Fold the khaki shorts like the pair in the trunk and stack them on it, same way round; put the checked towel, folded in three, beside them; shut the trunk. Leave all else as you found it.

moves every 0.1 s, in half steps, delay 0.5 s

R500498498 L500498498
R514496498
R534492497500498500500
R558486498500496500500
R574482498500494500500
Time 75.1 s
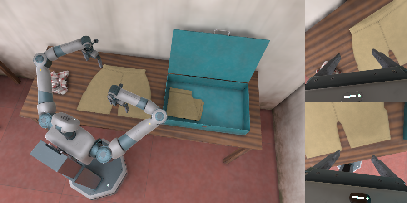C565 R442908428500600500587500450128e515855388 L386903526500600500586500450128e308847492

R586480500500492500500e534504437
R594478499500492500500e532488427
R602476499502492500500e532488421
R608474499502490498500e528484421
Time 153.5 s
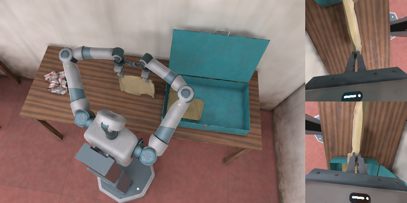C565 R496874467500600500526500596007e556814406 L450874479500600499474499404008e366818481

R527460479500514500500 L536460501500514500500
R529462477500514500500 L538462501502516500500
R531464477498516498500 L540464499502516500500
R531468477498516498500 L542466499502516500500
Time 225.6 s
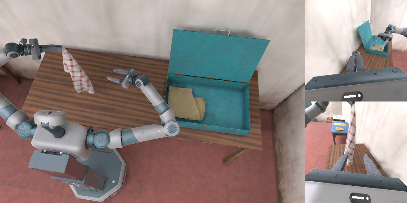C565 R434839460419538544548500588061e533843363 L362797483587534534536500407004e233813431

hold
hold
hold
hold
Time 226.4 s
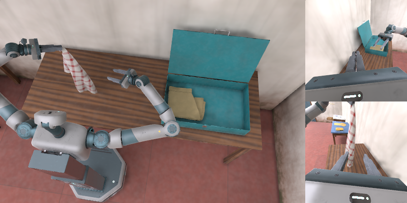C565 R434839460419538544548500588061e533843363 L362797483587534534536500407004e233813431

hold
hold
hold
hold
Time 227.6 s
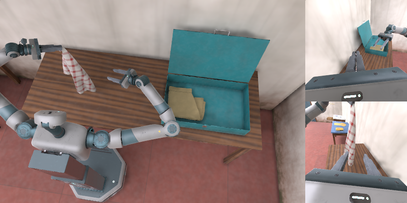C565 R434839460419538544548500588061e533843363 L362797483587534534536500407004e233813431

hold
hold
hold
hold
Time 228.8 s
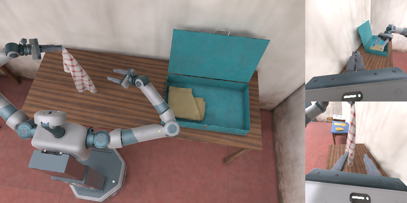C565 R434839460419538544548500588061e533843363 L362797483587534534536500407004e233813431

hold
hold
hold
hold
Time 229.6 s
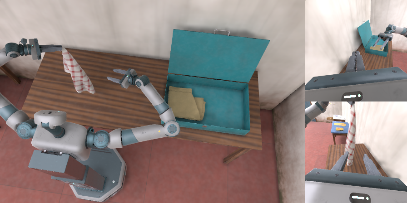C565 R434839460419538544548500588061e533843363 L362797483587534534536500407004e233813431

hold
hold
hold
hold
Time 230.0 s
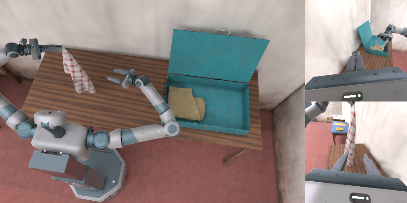C565 R434839460419538544548500588061e533843363 L362797483587534534536500407004e233813431

hold
hold
hold
hold
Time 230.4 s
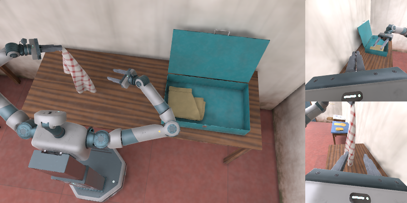C565 R434839460419538544548500588061e533843363 L362797483587534534536500407004e233813431

hold
hold
hold
hold
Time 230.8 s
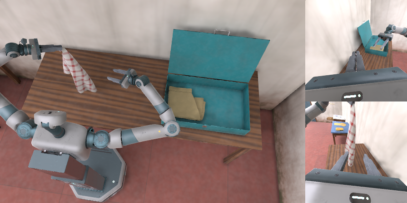C565 R434839460419538544548500588061e533843363 L362797483587534534536500407004e233813431

hold
hold
hold
hold
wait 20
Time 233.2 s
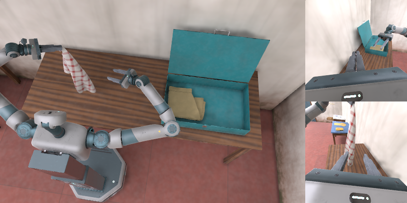C565 R434839460419538544548500588061e533843363 L362797483587534534536500407004e233813431

hold
hold
hold
R498500498
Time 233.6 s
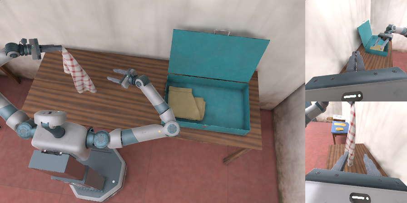C565 R434839460419538544548500588061e533843363 L362797483587534534536500407004e233813431

Re500498502 Le500496500
Re500494500 Le498492500
Re500488498 Le496490500
Re502484496 L498500496e494488502
Re502482496 Le494486502
Re502478494 Le492484500
Re502474494 Le492480500
R500500498e502470494 Le492478500
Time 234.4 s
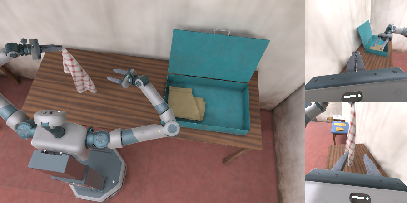C565 R434839460419538544548500588061e533842363 L362797483588534534536500407004e233812431

Re502468492 Le492474500
Re502466492 Le490474500
Re502462492 Le490472500
Re502460494 Le490470500
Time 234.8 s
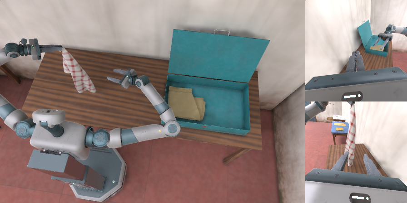C565 R434839460419538544548500588061e534839362 L362797483588534534536500407004e231809431

Re502458494 Le490468498
Re500458496 Le492468498
Re500460496 Le492470500
Re500460498 Le492468500
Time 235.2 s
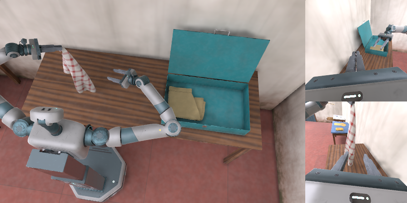C565 R434839460419538544548500588061e534833360 L362797483587534534536500407004e229805430

Re500458498 Le492466500
Re500456500 Le492466500
Re500456500 Le494466500
Re500458502 Le494468500
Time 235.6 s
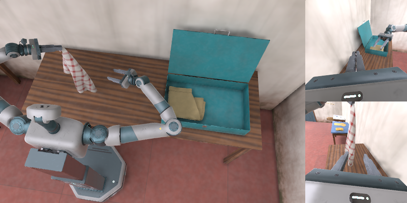C565 R434840460419538544548500588061e534826359 L362797483587534534536500407004e227799429

R498498498500500500500e500460502 Le496468502
Re500460504 Le496466502
Re500458504 Le496464502
R500498496e500458504 Le496466502
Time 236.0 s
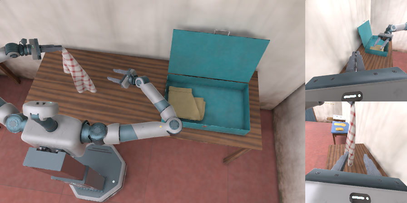C565 R434839460419538544548500588061e534819358 L362797483587534534536500407004e226794429

Re500464504 Le498470502
Re500470506 Le498476502
Re498476506 Le500480504
L500496496
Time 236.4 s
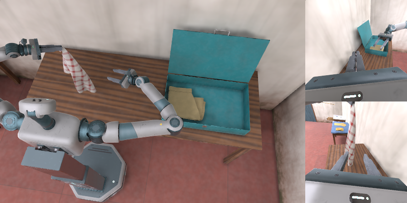C565 R434839460419537544548500588061e534812358 L362797483588534534536500407004e225788429

Re498484506 Le500486504
R498498498
hold
hold
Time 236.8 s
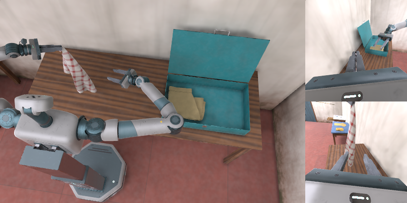C565 R434839460418537544548500588061e534807358 L362797483588534534536500407004e224784429

L498496498
hold
hold
hold
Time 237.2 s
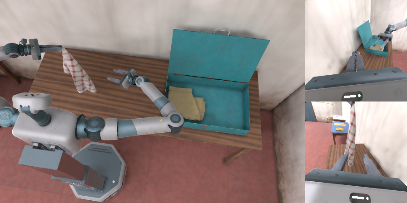C565 R434839460419537544548500588061e534805358 L362797483588534534536500407004e224782429

R504502500500496500500 L502496496498504508500
R508508502500494500500 L504496492498508514500
R510514504500492500500 L508496490497514520500
R512514506502492500500 L510498488497516522500
R510514504502490500500 L510496488497516524500
R510514504500490500500 L508496484497516524500
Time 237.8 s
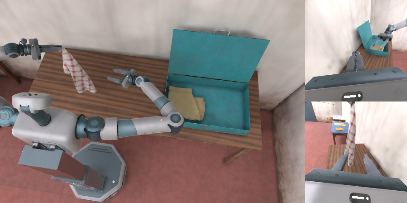C565 R434839460419538544548500588061e534805358 L362797483587534534536500407004e224782429

R510514504500490500500 L506494484497516524500
R510514504500492500500 L506496484497518524500e535470529
R510516504500492500500 L508496486497518524500e537466529
R510516504500490500500 L508496486497518524500
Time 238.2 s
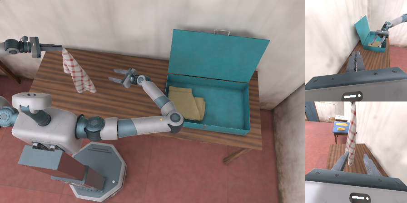C565 R436842461417537541544500590061e534806360 L363797482585545527529502404004e228778433

R510516506500490500500 L508496486497516524500
R508516504500490500500 L506496486497516524500
R508516504500492500500 L506496484497516524500
R508514504500492500500 L506498484497516524500
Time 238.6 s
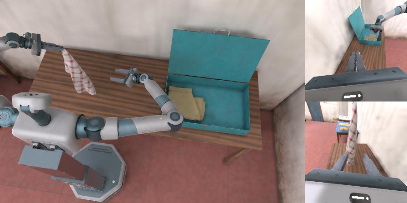C565 R438844462414537536539500592061e533808362 L364796480580556518520503402004e233773437

R506514504500492500500 L506500484497516522500
R506514504500492498500 L506500486497516522500
R506516504500490498500e495506526 L506500486497516524500
R506516504500490500500e495504526 L506500486499516524500
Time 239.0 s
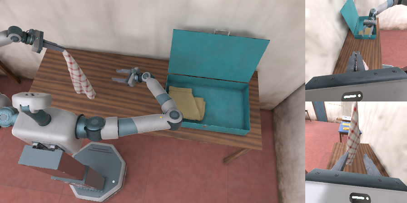C565 R439847463412537531534500594061e533810365 L366796478573567509510503401004e240768442

R504516504500490500500 L508500484501518522500
R504516504500492500500 L508502484504522518500
R502514504502492500500 L510500484506526516500
R500514504500492500500 L510500484506526516500
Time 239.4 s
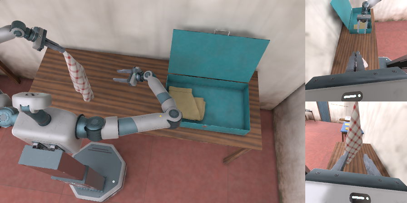C565 R441850464411537527529500596061e532811368 L367796476564576501500501400004e247763446

R500514504500490498500 L510500484506526516500e549478519
R500516504500490498500 L510500484506526516500
R500516504500492500500 L510500482506526516500
R498516504500492502500 L512500482506526516500
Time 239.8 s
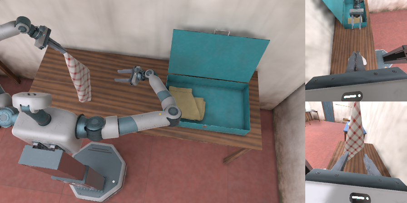C565 R442853465410537522524500597061e531812371 L369797474554584495489501401004e254759450

R500516504500494502500 L512500482508526516500
R498514504502492500500 L512500482508528516500
R498514504500492500500 L510500482508528516500
R496514504500492500500 L510500482506526516500
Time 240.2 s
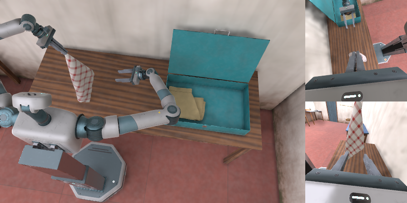C565 R443856466409537517518500598061e530814375 L371797472545589491474503403004e262756453

R498516504500494502500 L508500484506526516500
R496514504500494502500 L510498484506526516500e552482509
R498516504500494502500 L508498484506526516500e550482507
R498514502500492502500 L508498484508526516500e550482505
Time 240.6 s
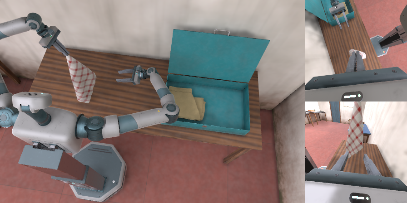C565 R443859467408536513514500599061e529816378 L373797469535593488459504409004e270753455

R498516502500492500500e487524524 L506500486508526516500e546484505
R498514504500492500500e485530524 L504500486508528514500
R498516504500492500500e485526524 L504500488506528512500
R498516504500494502500 L506498488506528506500
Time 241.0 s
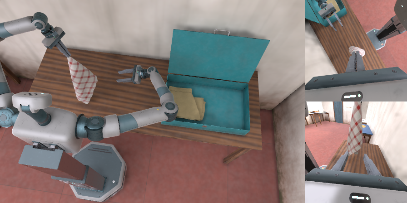C565 R443862468407535510510500599061e527818382 L375798467525596487445503416004e278750457

R498514504502494502500 L506498488506526504500
R498514502500494502500 L506500488506526502500
R498514502500492502500e483528524 L506500486504526502500
R496516502500492502500e481532525 L506500488504528502500
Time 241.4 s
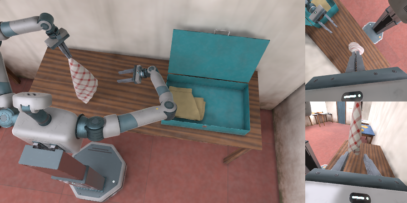C565 R443865469406535505506500600061e526822385 L377798465514598488433501426004e285747457

R498516504500492500500 L506500488504528502500
R498516504500492500500 L506500490506528502500
R498514504500492500500 L506500488506528502500
R498516502500494502500 L504500488506528502500
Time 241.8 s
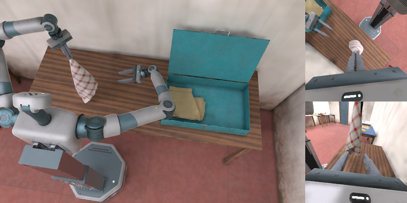C565 R443867470406534502502500600061e524825388 L378798463510599490423501437004e289747458

R496514502500494502500 L504502488506528502500
R498516502500494502500 L504502490506528502500e518502504
R498514502500492500500 L504502490506528502500e518500502
R498516502502492500500 L504500490504526502500
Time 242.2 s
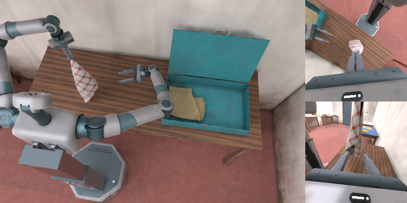C565 R443870471406533497497500600061e521828391 L380798462507599491413502450004e292748459

R498514502502492500500 L504502490504526502500
R498514502500494502500 L504502490504526502500
R498510500 L502502490506528502500
L502502490506528502500
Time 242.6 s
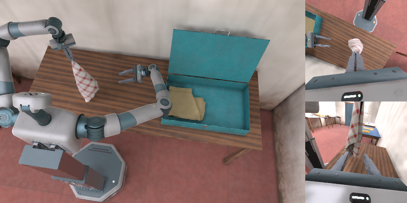C565 R443873472405532494494500600061e519831394 L381799461505600493407502465004e294748459

R498500498500498500500 L502502490506528502500
L504502490506528502500
L502502490506528502500
L500502492504526502500
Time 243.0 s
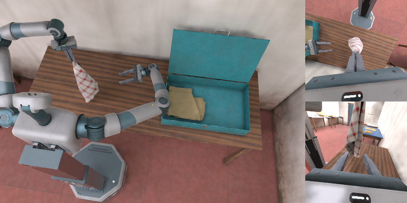C565 R444876472405531490489500599061e517833397 L382799459502600495402501479004e297748460

L498500494504518502500
L498500496502510500500
Le502498500
hold
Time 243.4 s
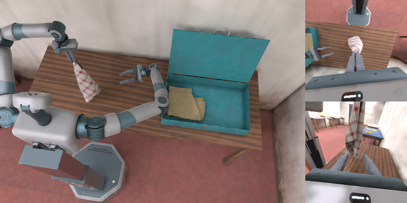C565 R444876472405530489488500599061e516833398 L383800458501600498400501495004e299749461

hold
hold
hold
hold
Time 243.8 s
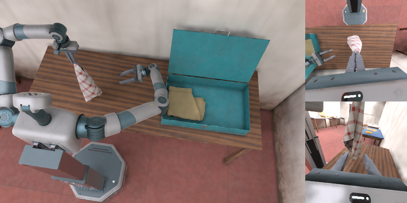C565 R444876473405530489488500599061e516833398 L383800458500600500400500506004e300749461

R496496498 L494498498
hold
hold
hold
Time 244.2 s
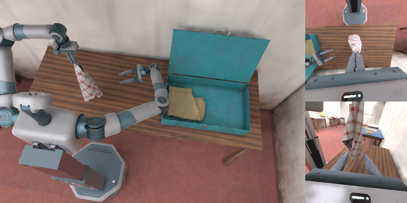C565 R444876473405531489488500599061e516833398 L383800457500600500400500506004e300749461

hold
hold
hold
hold
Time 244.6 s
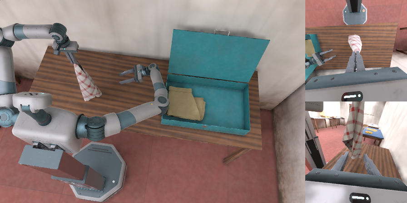C565 R443876473405530489488500599061e516833398 L383800458500600500400500506004e299749461

R496498498
hold
hold
hold
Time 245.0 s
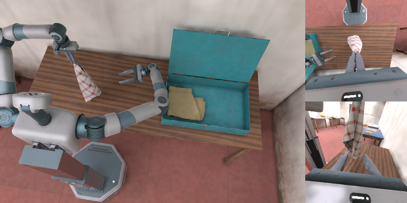C565 R443876473405530489488500599061e516833398 L383800458500600500400500506004e299749461

hold
hold
hold
hold
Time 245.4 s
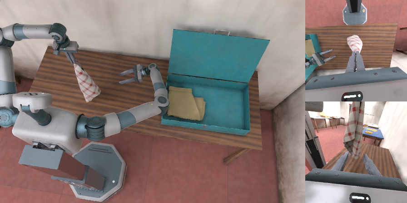C565 R443876473405531489488500599061e516833398 L383800458500600500400500506004e299749461

hold
hold
hold
hold
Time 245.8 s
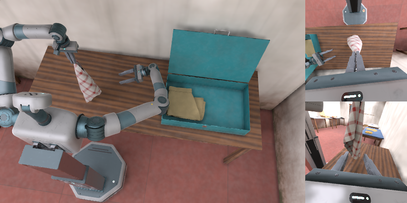C565 R443876473405530489488500599061e516833398 L383800458500600500400500506004e299749461

hold
hold
hold
hold
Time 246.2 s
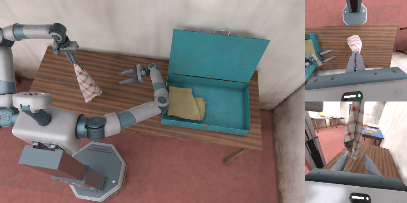C565 R443876473405530489488500599061e516833398 L383800458500600500400500506004e299749461

hold
hold
hold
hold
